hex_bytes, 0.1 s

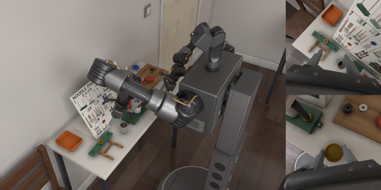R 122 1288 1494, -48 88 -7, -14 0 99, 56. L -173 1139 1112, -43 90 5, 11 0 99, 68. Base. Camera 1322, 0 66 75, 100 1 0

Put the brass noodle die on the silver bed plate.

86F7907D37F380B81F9B380080080080080080061C800800800
